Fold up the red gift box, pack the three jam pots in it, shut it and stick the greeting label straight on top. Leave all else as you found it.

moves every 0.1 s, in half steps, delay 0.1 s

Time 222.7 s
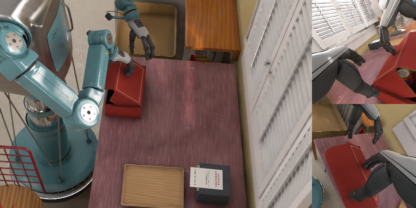C554 R482822522479597491590523537078t515501625i521594626m504593625e459784446 L506825551505589455430535562080t515501625i521406626m504406625e462757647

L526502490529482514500
Ri500499500 L532504482534486510500
L532506474534502502500
Ri500499501 L526512469529520493500
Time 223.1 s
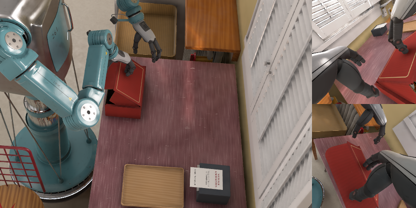C554 R482822522479597491590523537078t515501625i521594624m504593625e459784446 L512826549500597477419513557080t515501625i521406626m504406625e478746634

L520516463520540484500
Ri500498501 L516522457513558475500
L513524454510570470500
L511526453509574468500
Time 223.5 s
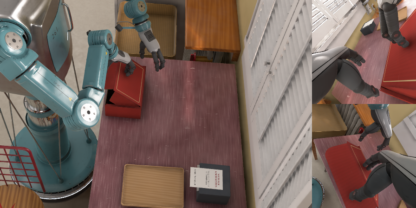C554 R482822522479597491590523537078t515501625i521594625m504593625e459784446 L516830542509599490444513582080t515501625i521406626m504406625e486744623

L506530452508570470500
L503538449508562477500
L495552441507550488500
L489564434506538498500
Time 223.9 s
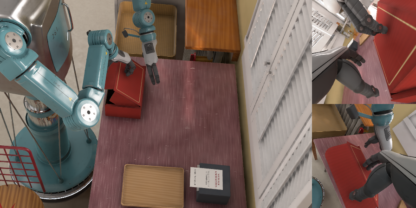C554 R482822522479597491590523537078t515501625i521593625m504593625e459784446 L518838531523597488492514599080t515501625i521406626m504406625e492746608

L490548453505522503500
L496520480
hold
L499498502498500501500
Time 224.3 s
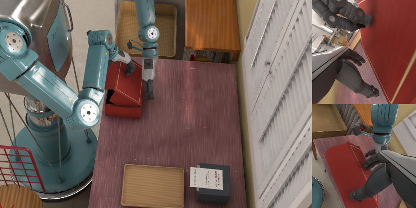C554 R482822522479597492590523537078t515501625i521593625m504593625e459784446 L516846523520597488506511599080t515501625i521406626m504406625e493750599

hold
L500500500500500500500
R498504499503500491500 L498500499
R496506495512504469500i501498500 L491500497
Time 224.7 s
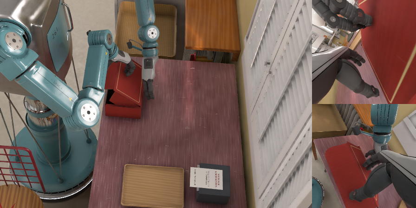C554 R482822522480598492590522537078t515501625i521593625m504593625e458784445 L516846523520597488506511599080t515501625i521406626m504406625e493750599

R496506493518504455500i500499500m500499500 L482500497500502500500
R496506493519502452500 L480500498
R496506495518498457500 L485500498500502500500
R497508497517492459500t500506500i500497500m500498500e458510458 L491500498
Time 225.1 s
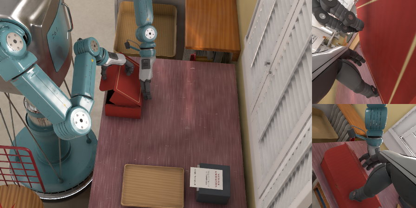C554 R482823522509600504593490536077t516501625i521592626m504593625e448789437 L513845523520597488507511599080t515501625i521406626m504406625e493750600

R497510497517488459500t500515500i500491500m500495500e457504454
R496512495518484461500t501528499i500482500m500491500
R496514495517480466500t501529497i499482499m500489499 Lt500498500m500501500
R501518496515478473500t502532493i499480496m500486498 Lt500493501i500503500m500503500
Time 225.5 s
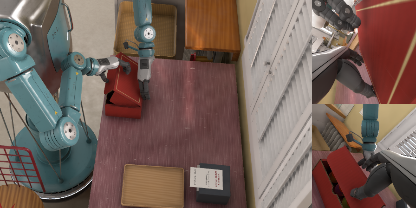C554 R482825521535592517583461541053t516515625i521580626m504586625e439789428 L512845522520597487508511599080t515501625i520406626m504406625e493750600

R503520497508482485500t501522494i500485497 Lt500489501i500506501m500504500
R508522500499492502500t499505499i500494499m500498500
R513524500491502513500t497485503i501506501m500506502 Lt500497500i501503500m500501500
R516524499487506519500t496479503i501511501m500509502 Lt500502499i501500499m500499500
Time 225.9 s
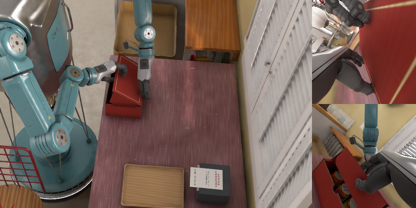C554 R482829522538589524576455547030t519530622i520573624m504576624e438788426 L512845522520597487508511599067t515491626i520410626m504409625e493750600

R515522500487508519500t495479501i501512501 Lt500505499i501499499m500498500
R508520500489506514500t496485499i500508500 Lt500505500i501498500
R500518500493502511500t496491499i500504500 Lt500504500i501498500
R496516499494502508500i500501500 Lt501503500m500499500
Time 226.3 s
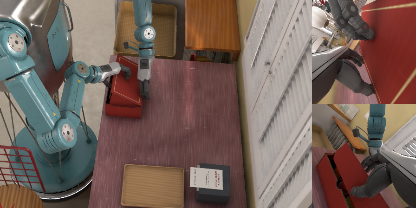C554 R483833522528595516582467546066t516505624i521587625m504584625e442788429 L512845523520597487508511599073t514496625i520409626m504408625e493750600

R496516501494502508500t498504501m500499500 Li501498500
R494516502493502511500t500513501i500495501m500497500e516498510 Lt501502500m500499500
R494518500493502512500i500494500
R494518500495500510500i500493500m501495500
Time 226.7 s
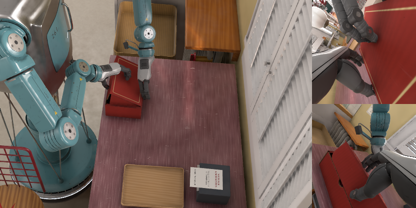C554 R482834522525596513584472546069t516504624i521590625m503586625e444788431 L512845522520597487508511599075t515498625i521408626m504407625e493750600

R496520499
hold
Li501500500
Lt500499500
R498514499503496495500
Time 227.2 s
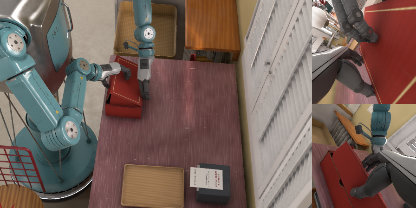C554 R482834522524596512585473545066t516507625i520590625m503587625e444788431 L512845522520597487508511599076t515499625i521408626m504407625e493750600

R497506497511490482500
R499500498514488477500
R504496499512490478500 Lt500501500
R510498499508492485500t499507499
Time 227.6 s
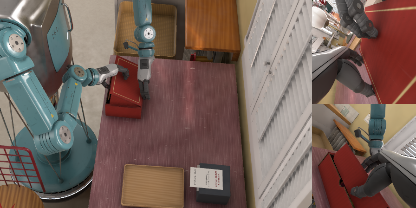C554 R482833522536591522577458548058t516510625i521585625m504582625e438789427 L512845522520597487508511599076t515498625i521408626m504407625e493750600

R514500498t499507499m500499500 Li500499500
R515502500499498502500i500497500m500498500
R513506500495500506500
R509508502494502508500 Lt501499500i501500500
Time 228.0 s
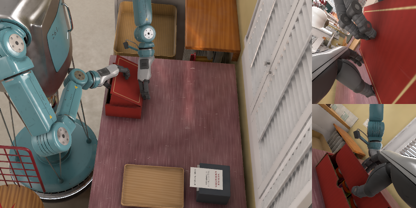C554 R484833521536591523576457549054t516512624i521583625m504580625e439788426 L512845522520597487508511599077t515499625i520407626m504407625e493750600

R505510503493504511500 Lt501498500i501501500
R503510503491504513500
R501510502491504513500t499502500i500499500
R499510502491504513500t499501500m500501500e523496514 Lt500501500i501499500
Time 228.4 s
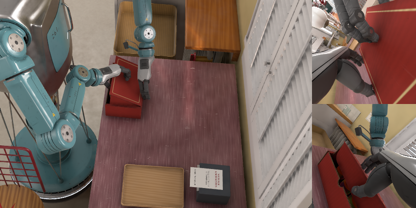C554 R484835522529594518580466549055t517512624i520583625m504580625e442788428 L512845522520597487508511599075t515497625i520408626m504407625e493750600

R496510501491504513500t498501500i501500500
R498508501493502511500t498501500 Lt500502500
R500506500i501500500
Rt498502500
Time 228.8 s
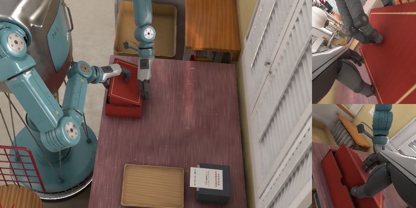C554 R483836522524596514583472548059t517509624i521584625m504582625e444787430 L512845522520597487508511599076t515499625i521407626m504407625e493750600

hold
Rt498503500
Rt498506500i500497501 Lt501500500
R498504501497502505500i500498501
R492504502493508512500t497503500i500499501m500501501
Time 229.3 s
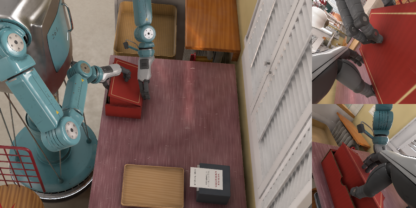C554 R483836522524596514583473548060t518509625i521585625m504582625e445787430 L512845522520597487508511599077t515499625i521407626m504407625e493750600

R489504503489514520500t497498500i500502500m500505500
R487504504489514520500t498496500i500503500m500505500
R487508504491510517500t499495500i500503500m500504500
R489512503492504515500m500503500
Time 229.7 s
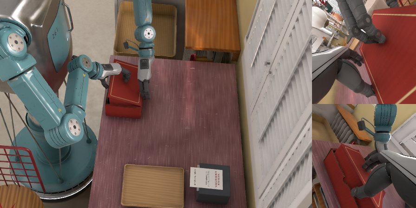C554 R480836522514599507590485541067t515507625i521589625m504588625e447789436 L512845523520597487508511599077t515499625i521407626m504407625e493750600

R490514503493502512500
R492512502495502512500
R494514502496500514500i501498500m501499500
R496514501495500512500i501497500m501498500
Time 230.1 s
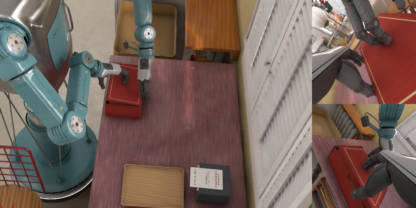C554 R478838522506600502592494540072t515505625i521591626m504592625e448789438 L512845522520597487508511599077t515499625i521407626m504407625e493750600

R496512501496500507500m501497500
R496510501497500505500m501496500
R498512501m501496500
Rm500495501
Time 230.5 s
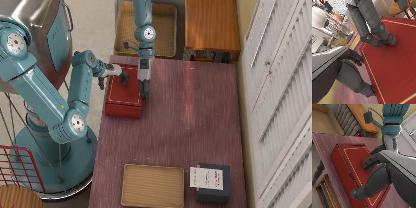C554 R478840523502600500592498540071t515504625i522589625m504591625e448790439 L512845522520597487508511599077t515499625i521407626m504407625e493750600

hold
hold
Ri500501500m500496500
R498504499i500499500
R498484499t500506500i500493500m500492500 L510500499
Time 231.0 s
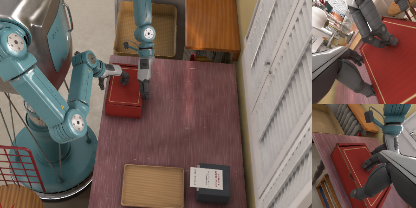C554 R478840523502600500592498540070t515504625i522588626m504589625e448790439 L512845522520597487508511599077t515499625i521407626m504407625e493750600

R499460496t500511500i500489500m500488500e517484495 L523500501t500495500i500503500m500505500
R507446483501502498500t500511500i500489500m500488500 L528490510499496504500t500484500i500510500m500509500
R516450462502504493500t500510500i500490500m500490500 L526476524498494509500t501471497i499519499m500513499
R527460436505506488500t500508500i500495500m500495500 L517454543498490513500t500502499i500500499m500502500
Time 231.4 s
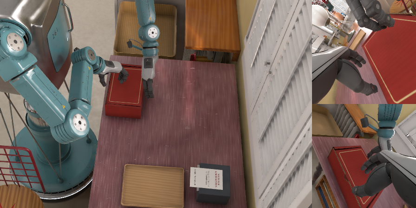C554 R480831519503600501592497538045t515516625i522576626m504575625e450786435 L517843525517598487505512599053t515484625i521417626m504415625e493747600

R537468414506508484500t500502500i500496500m500497500 L505436559498486520500t500506500i500499500m500503501
R541472400506510479500t500503500e455452407 L494432569498484520500t499505500i500501500m500507500
R542476397508510479500t500503499i499496499m500497499e448448411 L481438570497484518500t500491500i500512500m500512500
R545480399506510479500t500501500i499500500m500499500e442448419 L463452572496482514500t500489500i500512500m500512500
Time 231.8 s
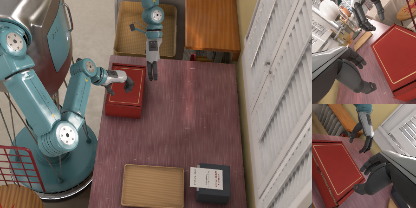C554 R488825499517598506593482532037t515520625i521572625m504572625e441777416 L516830538506599486493514599048t515485624i521421625m504423625e491734612

R547484398506510479500t500501500i500501500e442452434 L446466571497480509500t500489500i500512500m500511500
R550490401504512480500m500501500e443458444 L431478571497478505500t500495500i500505500m500505500
R552496403504512480500e450464459 L423486569497478503500t500497500i500505500m500504500
R555502404504514480500e458472471 L418488568496478501500t500497500
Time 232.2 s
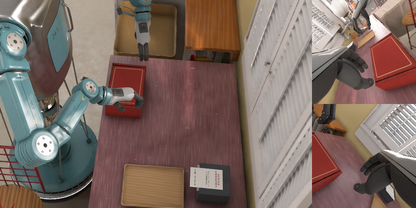C554 R499822478532595507592467523036t515521625i521572625m504572625e430767404 L502824553504599484476516596029t515476625i521431625m504432625e480731634

R557508404502514480500e466482479 L418490567498478501500t501487497i500509498m500505499e411512592
R559514405502514480500e476492489 L442492545500484500500t500499500i500501500m500501500e438506558
R562518406502516480500 Lt500501500e475500522
R564520408502516480500 Lt499504501
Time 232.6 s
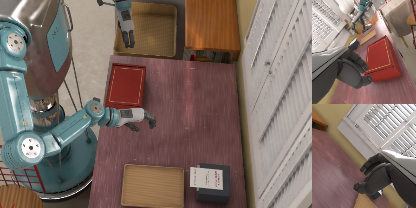C554 R512824458546589505588454513036t515521625i521572625m504572625e424765401 L490822563506598484466518592021t515471624i521435625m504435625e467734647

R564520408501514481500 L502502499m500499500
R562518408501514483500
R565516410502516480500
R564518408502516480500e511534522
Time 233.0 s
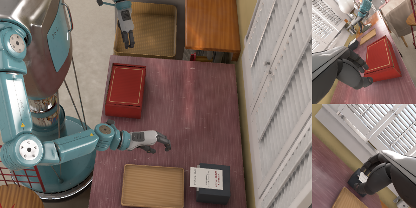C554 R527828438557582501582443503036t515521625i521572625m504572625e423770404 L490822563506599484466517592024t515473624i521434625m504434625e467733647

R561520411501514483500e516536526
R540512440500510487500e512526519
R516506476
hold
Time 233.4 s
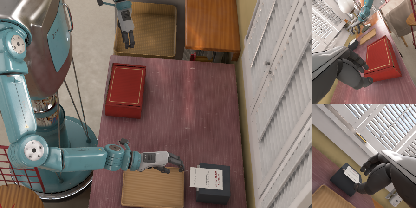C554 R535831425564577498577436497036t515521625i521572625m504572625e426775407 L491823563506599484466517592024t515473624i521434625m504434625e467733647

hold
hold
Re495508504
Re483524512
Re475540520
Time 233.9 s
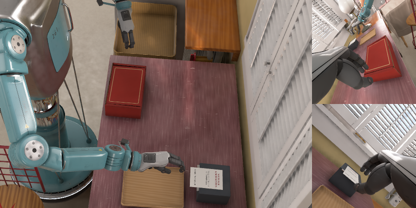C554 R536830425564576497576435497036t515521625i521572625m504572625e424777408 L491822563506599484466517592024t515473624i521434625m504434625e467733647

Re473546527
Re474544531
Re479540534
Re483536532
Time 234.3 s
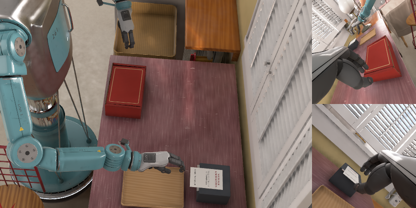C554 R535830425564577497577436497036t515521625i521572625m504572625e419786414 L491822563506599484466517592024t515473624i521434625m504434625e467733647

Re486532529
Re489528526
Re492522523
Re494518521
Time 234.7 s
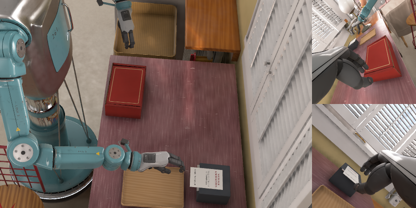C554 R535830425564577498576436497036t515521625i521572625m504572625e417792420 L491823563506599484466517592024t515473624i521434625m504434625e467733647

Re495516518
hold
Re496512516
hold
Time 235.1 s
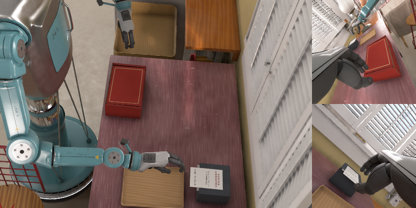C554 R535830425564576497576436497036t515521625i521572625m504572625e416794423 L491823563506599484466517592024t515473624i521434625m504434625e467733647

Re497512518
hold
Re499512517
hold
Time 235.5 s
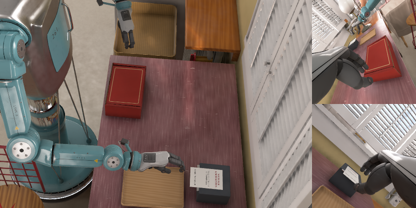C554 R536830425565576497576435497036t515521625i521572625m504572625e415796426 L491822563506599484466517592024t515473624i521434625m504434625e467733647

hold
hold
R516526497499504482500t500504500i500497500m500498500
R534554496497508463500t500506500i500495500m500496500e547532572 L500502500498500501500
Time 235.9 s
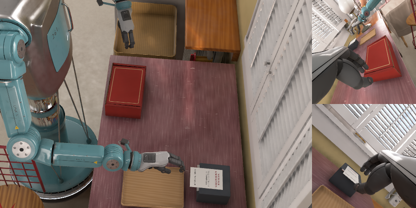C554 R536830425566575497575434497036t515521625i521572625m504572625e417798430 L491822563506599484466517592024t515473624i521434625m504434625e467733647

R542564500499508461500i500495500e572522572
R546542499498506473500i500496500m500496500e583500548
R548524500498502488500t500504499m500499500e584482529
R549512496499502496500t500501500i500499500e584470516
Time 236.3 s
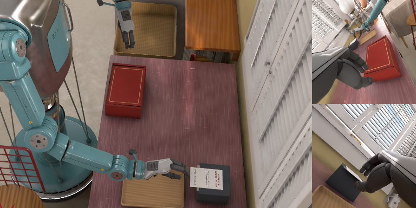C554 R546840424581558493558419495026t515527625i521567625m504568625e433799441 L491823563506598483466518592024t515473624i521434625m504434625e467734647

R543508496t500504500i500496500m500496500e575468513 L500500500
R524506497i500495500e544480508
Rt500504500i500495500m500496500
Rt500504500i500495500m500496500
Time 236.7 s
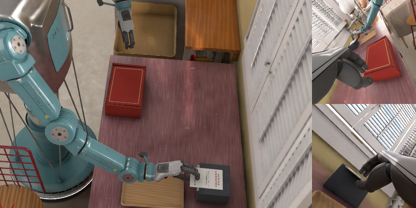C554 R553842424581557492557418495018t515531624i521563626m504564625e443795442 L491823563506598483466518592024t515473624i521434625m504434625e467734647

R500500500t500504500i500495500m500496500
Rt500504500i500494500m500496500
Rt500504500i500494500m500496500
Rt500504500i500494500m500496500
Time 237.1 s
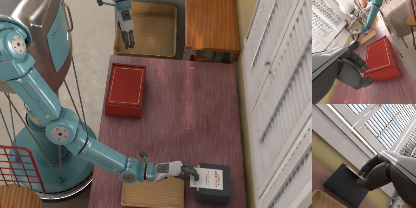C554 R553842424581558492557418495008t515535624i521557626m504560625e443795442 L491823563506598483466518592024t515473624i521434625m504434625e467734647

Rt500505500i500499499m500496500
Rt500506500m500495500
Rt500501499m500495500
Rt500504499i500497500m500500499
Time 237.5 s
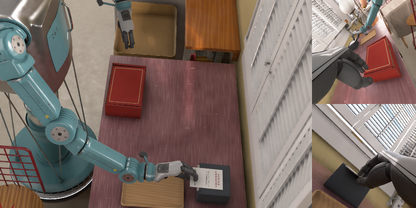C554 R552842424581558492557418495004t515537625i521556625m504556626e443795442 L490823563506598483466518592024t515473624i521434625m504434625e467734647

Rt500508497i499495499m500499499
Rt500510497i499494498m500499499
Ri499494498m500497499
Rt501509497i500493497
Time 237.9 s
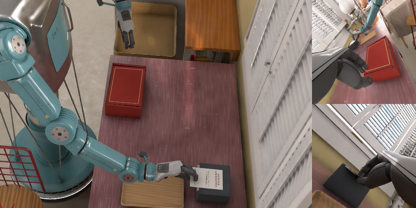C554 R553842424582557492557418495001t515539624i521555626m504556625e443795442 L490823563506598483466518592024t515473624i521434625m504434625e467734647

Rt501509497i500492497m500496498
Ri499491497
hold
Ri499493498
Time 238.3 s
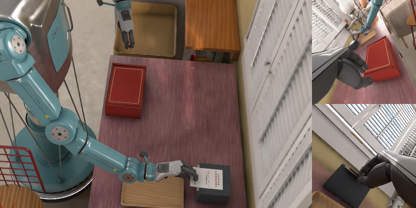C554 R553841424582557492557418495000t515540624i521554626m504555625e443795442 L490823563506598483466518592024t515473624i521434625m504434625e467734647

R499494498t501507498i500493497
R498480499m500497499
R498466499t501506498
R496454499m500499500
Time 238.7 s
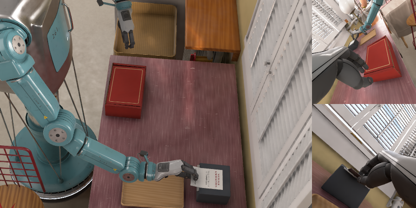C554 R553839424581558492557418495000t515541624i521553625m504554624e438797441 L491823563506598483466518592024t515473624i521434625m504434625e467734647

R494444500
R496436501
R498432501
R496430501t501505499i499496499
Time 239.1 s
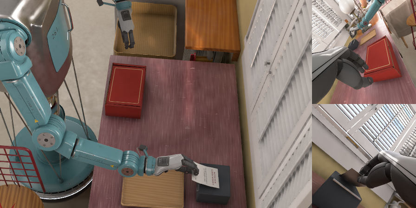C554 R552826424581558492558419495000t515541624i521552625m504554625e431799438 L491823562506598483466518592024t515473624i521434625m504434625e467734647

R498450499
R500478500
hold
hold
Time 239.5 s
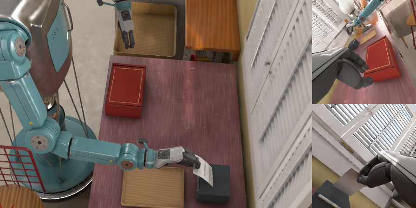C554 R551818424581558492558418495000t515541624i521552625m504554625e429799436 L491823563506598483466518592024t515473624i521434625m504434625e467734647

hold
R477496534499482498500
R454494570501464498500t500504498i500496498
R442494586502456499500t500503498
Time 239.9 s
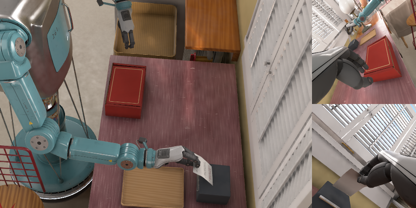C554 R549817429582557499557418500000t515541624i521552625m504554625e424798431 L491823563506598483466518592024t515473624i521434625m504434625e467734647

R443494588502456499500t500503499
R444496590500456500500i500497499m500499499
R444494590500456500500i500498499
R443494588500454500500t501503499
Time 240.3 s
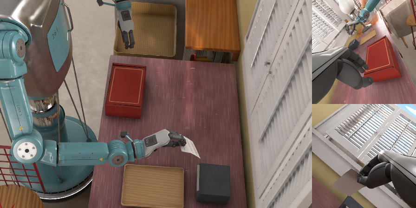C554 R537816448579557524554418517000t515540624i521552625m504554624e418791419 L491823563506598483466518592024t515473624i521434625m504434625e467734647

R445494588502454499500
R445494588502454499500
R446496590500456500500
R445498588500456500500
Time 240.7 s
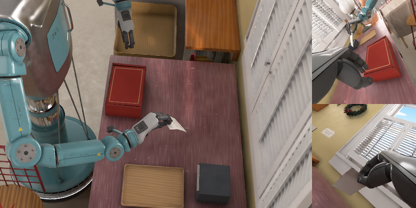C554 R525815468567556548546417532000t515540624i521552624m504554624e420784413 L491823563506598483466518592024t515473624i521434625m504434625e467734647

R447498589500454500500
R447500589500454500500
R447500589500456500500
R447500589500456500500
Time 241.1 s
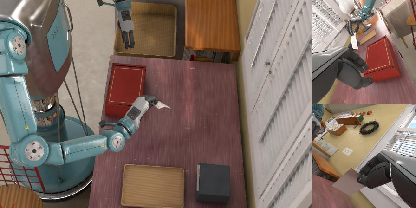C554 R512815487549556567533417545000t515540624i521552624m504554624e427780412 L491823563506598483466518592024t515473624i521434625m504434625e467734647

R450502590500456500500
R450504590501456502500
R450502590502456501500
R450500590502456499500m501500500
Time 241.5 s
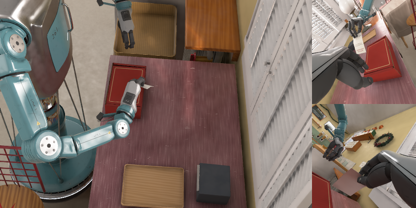C554 R501815507525556579518417553000t515540624i521552624m504554624e437780417 L491823563506598483466518592024t515473624i521434625m504434625e467734647

R452502583500460500500
R470502553500474500500
R489500518
hold
